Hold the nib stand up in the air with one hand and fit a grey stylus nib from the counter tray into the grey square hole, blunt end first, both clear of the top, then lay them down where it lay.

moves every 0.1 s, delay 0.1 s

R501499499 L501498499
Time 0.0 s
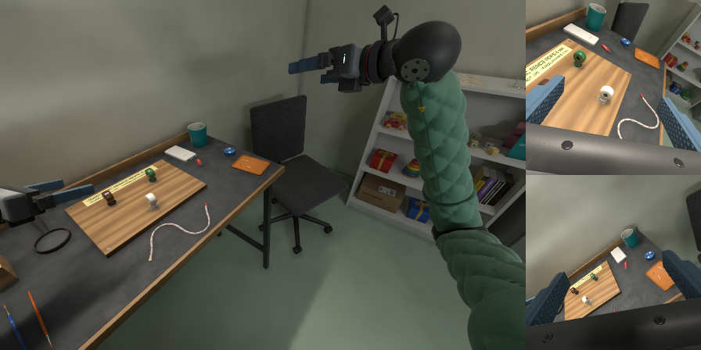C539 R523532380432529567573533560110e629620334 L389585345540536584592482464110e325628198

R502497499 L501497499
R502493499e499497500 L501493499e499493503
R501488499e499491499 L501487499e499487502
R501482499e499485498 L502481498e499481502
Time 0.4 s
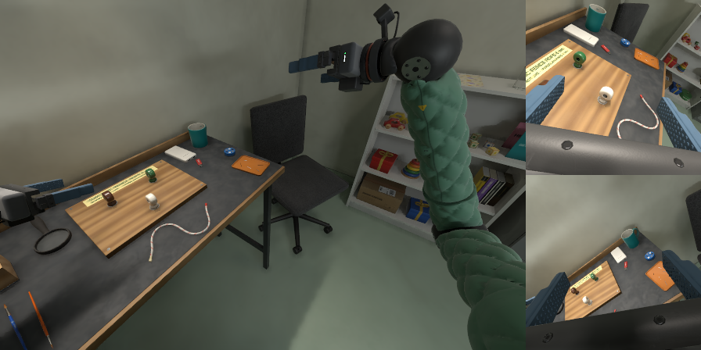C539 R523532380432529567573533560110e629621334 L389584345540536584592482464110e325628198

R502477498e499481500 L502477498e498478503
R502472499e498476503 L501472499e497475505
R501472499e498476503 L501472499e496474506
R501474499e498478502 L501474499e497475505
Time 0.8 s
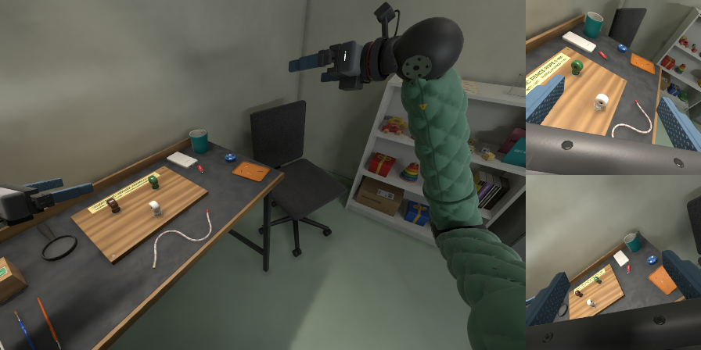C539 R523531380432529567573533560110e628621334 L389583345540536584592482464110e325628198

R501478499e499481500 L501477499e498477503
R502477499e499480500 L501476499e498476504
R502478499e499481499 L501477499e499477503
R502478498e498481499 L501478499e499478503
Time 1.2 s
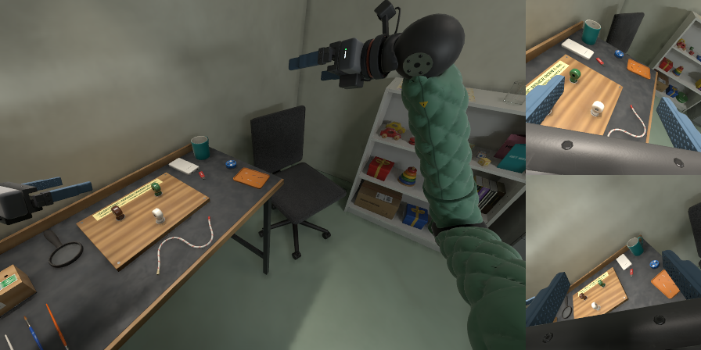C539 R523530380432529567573533560110e629620335 L389583344540536584592482464110e324627198

R501478499e498481499 L501478499e499477503
R501478499e499481499 L501478499e499478503
R501477499e499480500 L501476499e499477503
R502476499e499480499 L501476499e498476503
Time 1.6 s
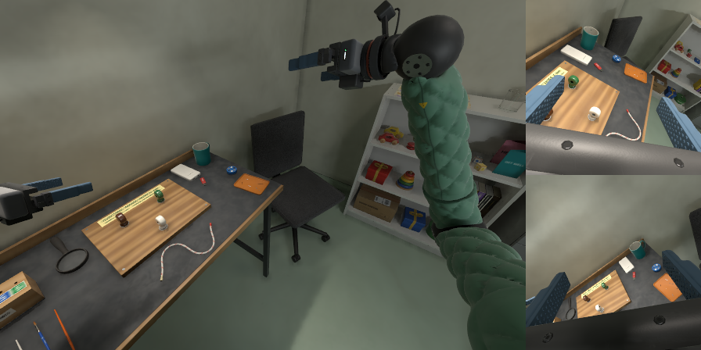C539 R523530380432529567573533560110e628620335 L389583344540536584592482464110e324628198

R502476499e498479500 L502475499e498475503
R502475498e498479500 L502475499e498475504
R501476498e499480500 L501476498e498476503
R501478499e499481499 L501478498e499478503
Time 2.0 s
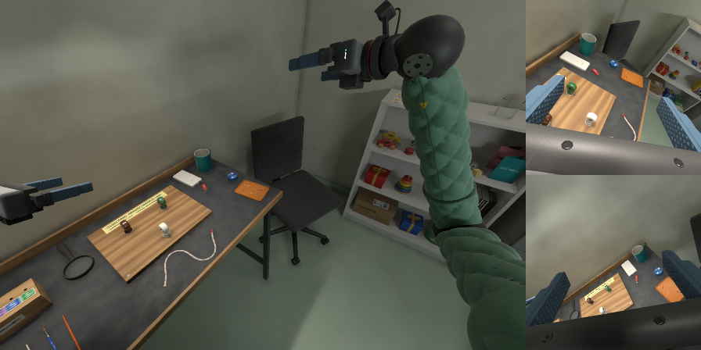C539 R523530380432529567573533560110e628620334 L389583344540536584592482464110e324628198

R502477499e499480499 L501477499e499476503
R502479499e499482498 L501478499e499477503
R502481499e499484497 L501481499e500479502
R502486499e499488496 L502485499e500483501
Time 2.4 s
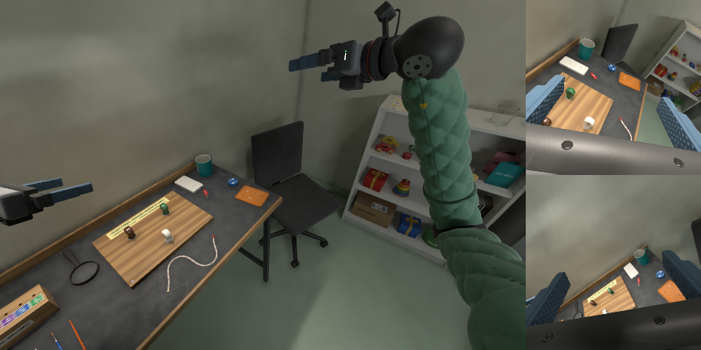C539 R523531380432529567573533560110e629620334 L389584344540536584592482464110e325628198

R502492498e499495497 L502492499
Re499500499
R501499499
hold
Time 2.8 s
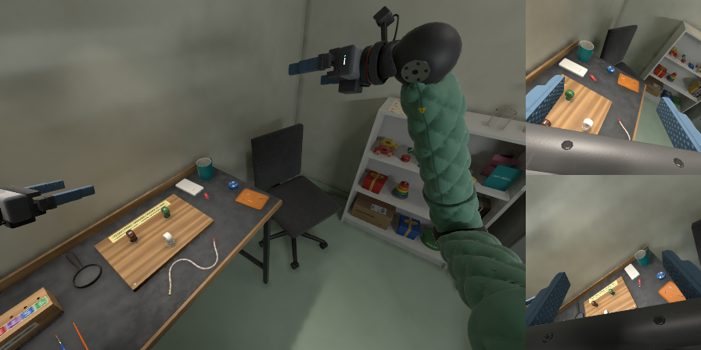C539 R523532380432529567573533560110e629621333 L389585345540536584592482464110e325628197

hold
R502499499500500500460 L502499499500500500469
R500506501499500498460 L506503506500501501500
R498515504498499496460 L511508516499503502500
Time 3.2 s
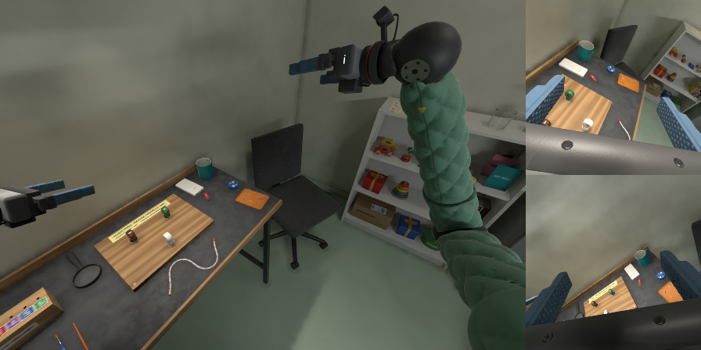C539 R523533380432530567573532560095e629621333 L390585345540536584591482464099e325628197

R496523507497499494460 L516514527498504504500
R495529509496499492460 L520519533498505504500
R495533510495498491473 L523521536498506504500
R494536510495498490500 L524523538497506504500
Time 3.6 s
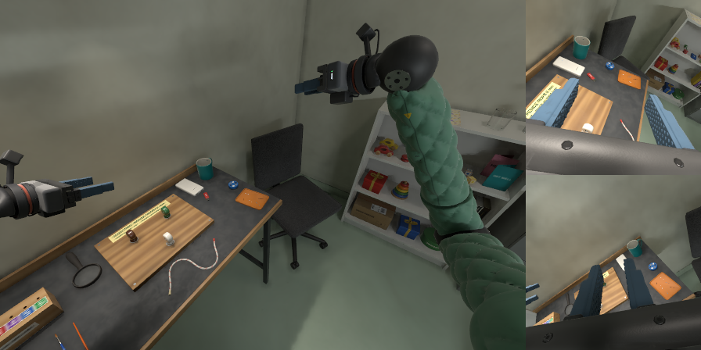C539 R521543383435539565575528559018e630622331 L396593357544540581590485459079e321624208

R494538510494498489500 L524523539497506505500
R494540510494498489500 L525523539497506505500
R493540511494498489500 L526523540497507505500
R493540511494498489500 L525523540497507505500
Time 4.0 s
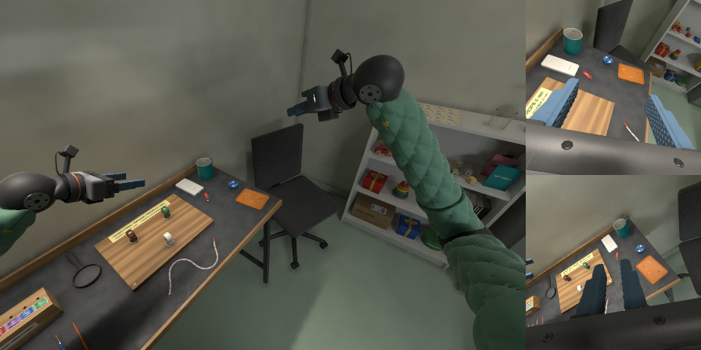C539 R518560388440554559577521560018e632622329 L406603373548546575587489452079e323627228

R493540511494498489500 L525524541498506505500
R494540511494498489500e492505503 L525524540498506505500
R494538511495498489500 L525524540497506504500
R494536510495498490500 L525523540497506504500
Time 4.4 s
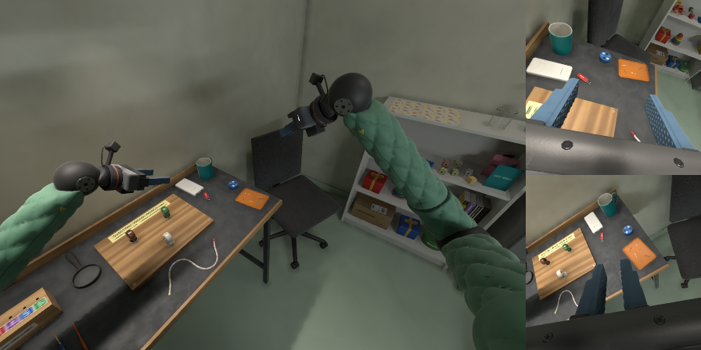C539 R514577393448568552579514560018e630623329 L416614390551552568583493444079e331633248

R495533509495499490500 L525524541497507505500
R496529508495499491500 L525524540497507505500
R496524506496499493500 L524523539497506505500
R496521505497499494500 L525524540498506505500
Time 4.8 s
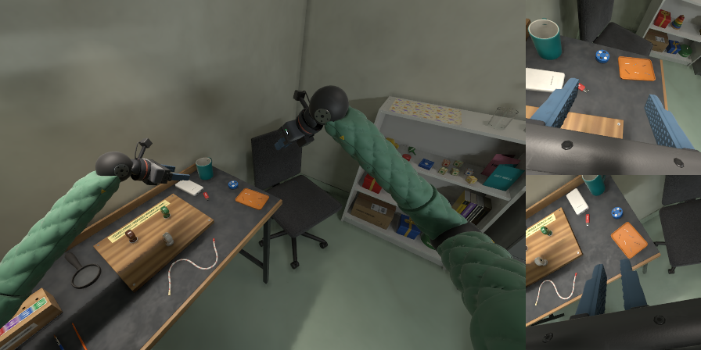C539 R512591397457578546579508561018e628623331 L426624407554559560577495436079e341637266

R497516504498499495500 L524523540498506505500
R498511503498499496500 L524523540497506505500
R499506501 L523523540497506505500
R500501499 L523524540497506505500e537499544
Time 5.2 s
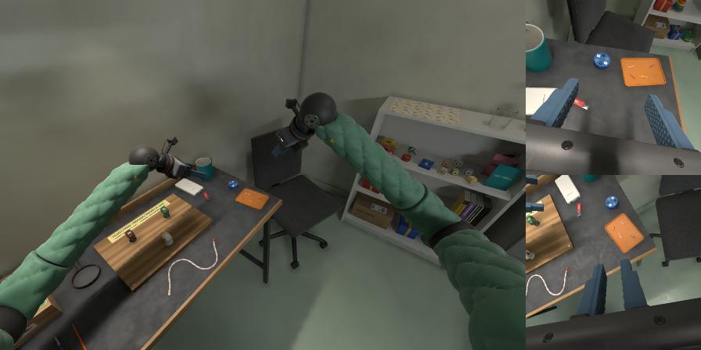C539 R510598399462582542578505562018e626623332 L436635424555565553571498430079e352637283

L523524540498506504500
L523524539498506504500
L523527538497506505500
L523530534497505505500
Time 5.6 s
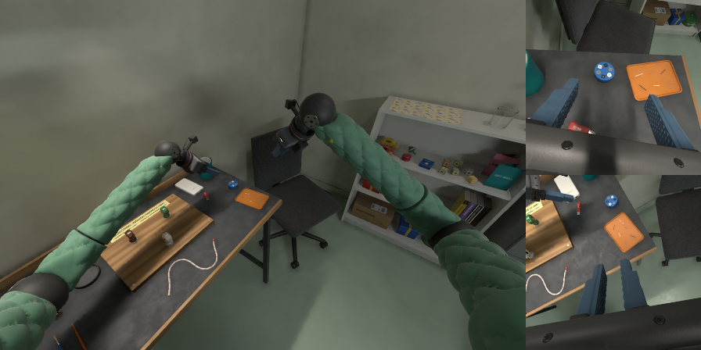C539 R510598399462582542578505562018e626623332 L445646441555570545564499423079e366636300

L521533527498505504500
L518534520499504504500
L514532513499503503500
L512529508499503503500
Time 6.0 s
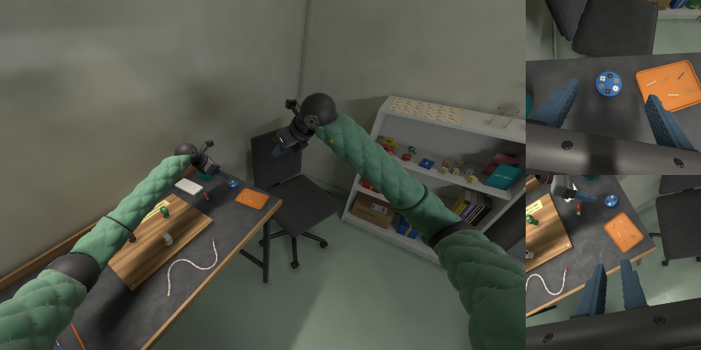C539 R510598398462582542578505562018e626623331 L454660452554575539559500419079e378633311

L509523505499502502500
L507517504
L503509502500501501500
hold
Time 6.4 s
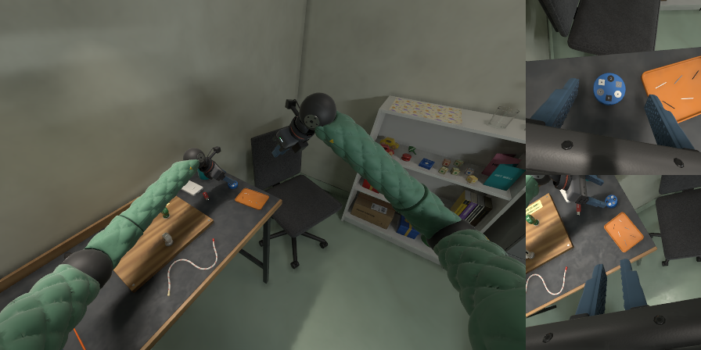C539 R510598398462582542578505562018e626623331 L458670454553577536557500418079e385634314

L499498498500500500500
L499499498
hold
hold
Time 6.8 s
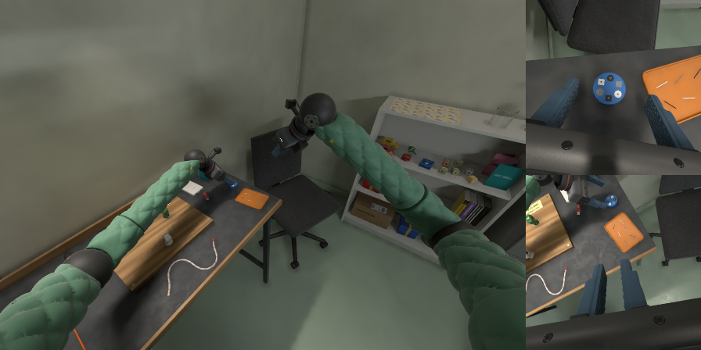C539 R510598398462582542578505562018e626623331 L458670454553577536556500417079e385634315

R499498498 L499497498
R498497498 L499496498
hold
hold
R499498498
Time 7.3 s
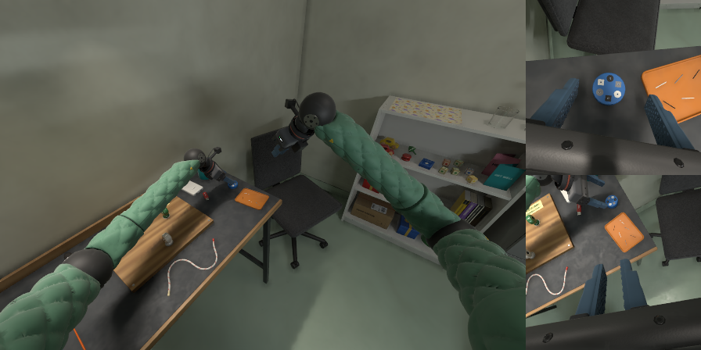C539 R510598398461582542578505562018e625623332 L458670454553577536556500417079e385634315

hold
L500501499500500500491e512501505
L501508501
L503516503
L504520504
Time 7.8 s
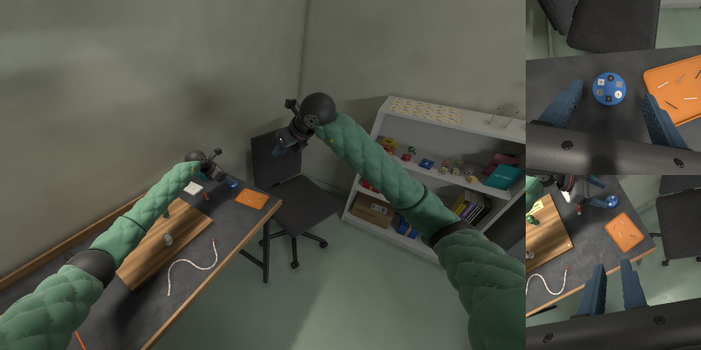C539 R510598398462582542578505562018e625623332 L458673455553577536556500417070e387635315

L505520504
L505518503
L504514502
L503510501
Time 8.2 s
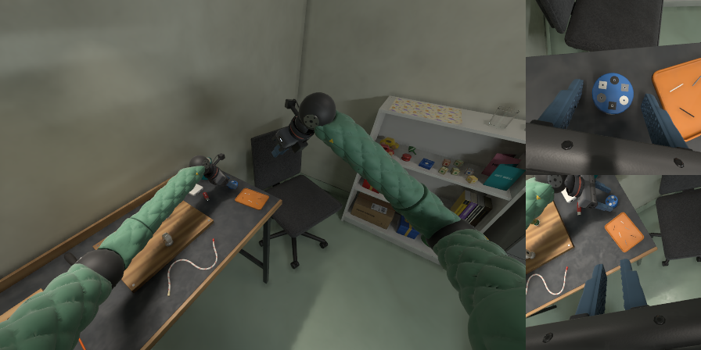C539 R510598398462582542578505562018e625623331 L461681457553577536556500417070e391636316

L502506500
L501503499
hold
L499498499
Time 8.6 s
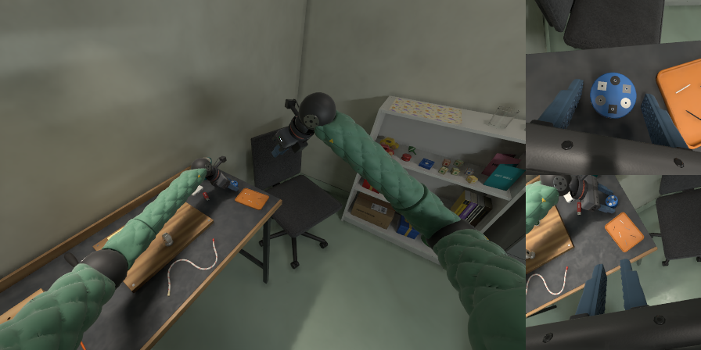C539 R510598398462582542578505562018e625623332 L461684457553577536556500417070e393637316

hold
L499498499500500500460
L499498499500500500460
L499498499500500500460
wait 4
L500498498501500500460
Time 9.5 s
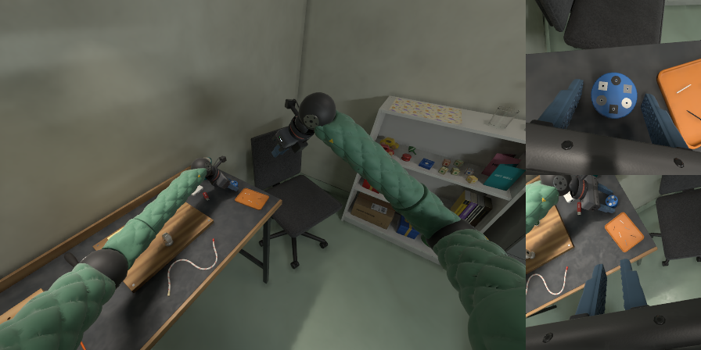C539 R510598398462582542578505562018e625623332 L461684458553577536556500417061e393637316

L500498498501500500490
L499498499500500499490
L499498499500500499490
L499498499500500500500
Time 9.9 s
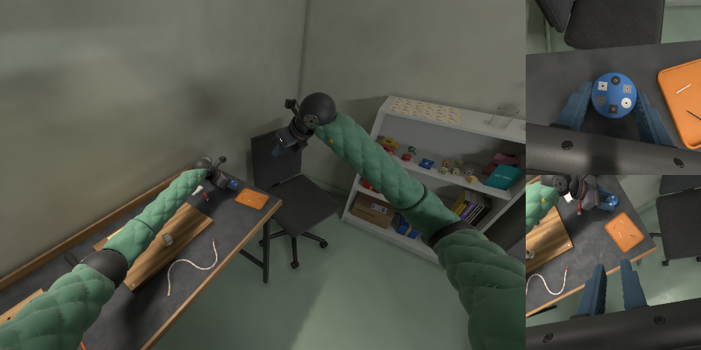C539 R510598398462582542578505562018e625623332 L461684457553577536556500417049e393637316

hold
hold
hold
hold
R497509502500500498500 L499492498
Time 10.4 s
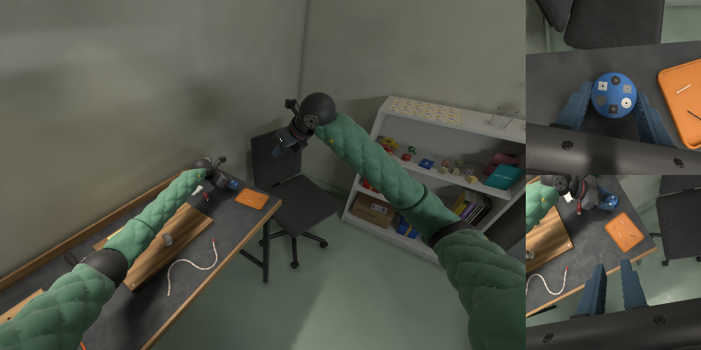C539 R510598398462582542578505562018e625623331 L461684458553577536556500417049e393637316

R494521505499500497500 L499485497
R492532508498499496500 L498477497
R491539511497499495500e488513499 L497472497
R491544512497499494500e486514499 L496466495
